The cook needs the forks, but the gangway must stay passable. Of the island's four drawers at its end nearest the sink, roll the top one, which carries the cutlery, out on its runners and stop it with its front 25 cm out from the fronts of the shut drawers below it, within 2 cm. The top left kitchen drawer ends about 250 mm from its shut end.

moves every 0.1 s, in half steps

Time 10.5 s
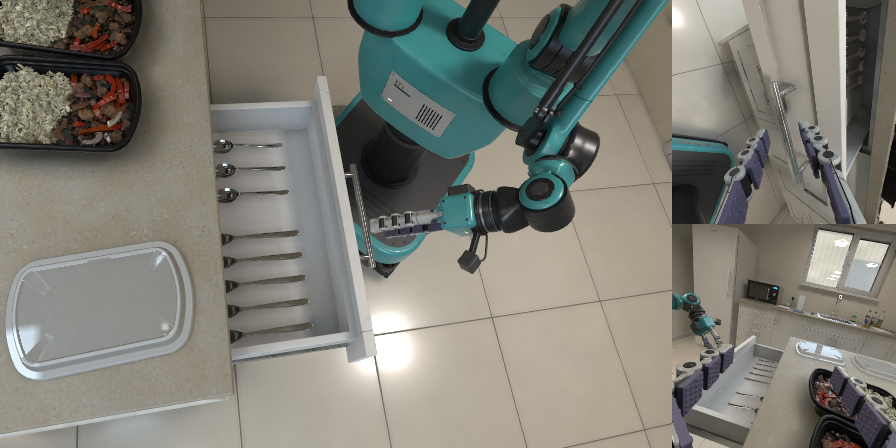C567 R464626387532507405405501468116e530567452 L555682319429570506430429489051e622567374

L561440495500500500540
L549452496500500500540
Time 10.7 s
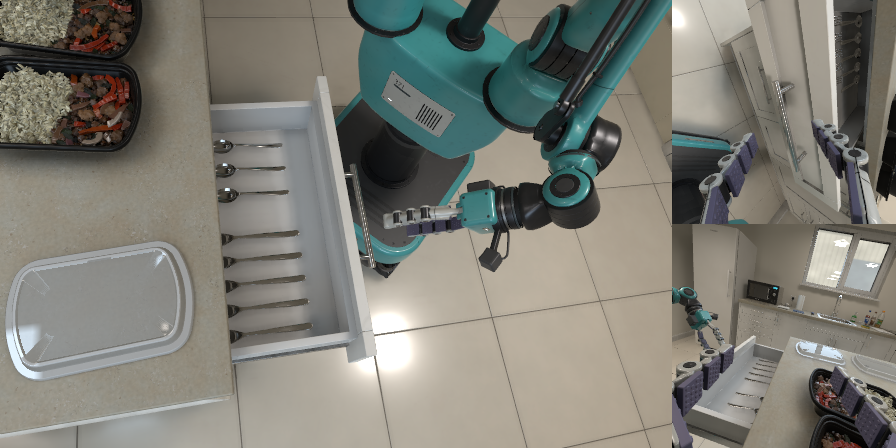C567 R464626387532507405405501468116e530567452 L560677319429570506430430489074e626565381

L535466497500500500540
L522478499500500503536
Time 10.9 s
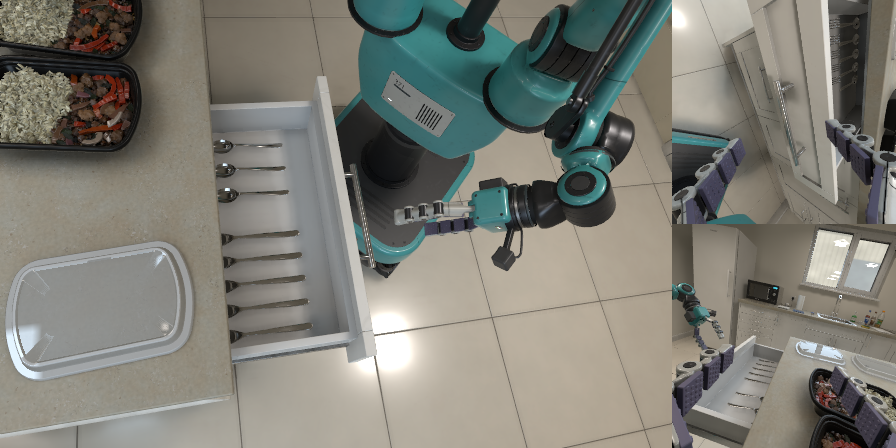C567 R464626387532507405405501468116e530567452 L563675318429570506430430489114e628564384

L512486499
hold
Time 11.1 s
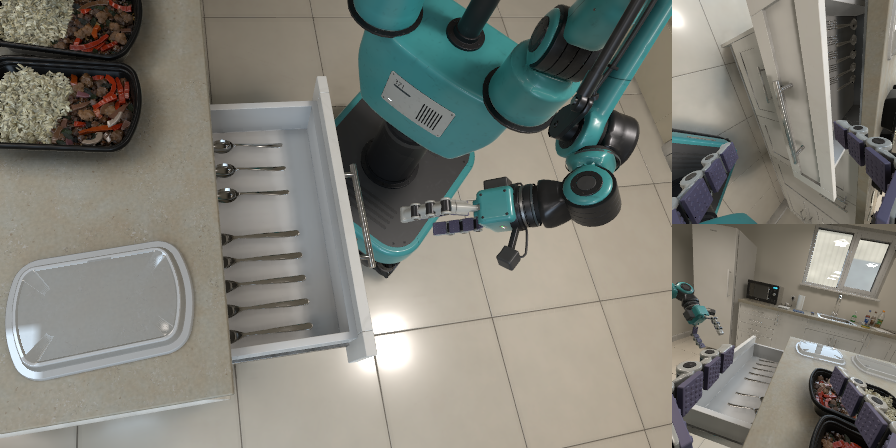C567 R464626386532507405405501468116e530567452 L564674318428569506431429489116e628563385

L503496500500500500500
hold
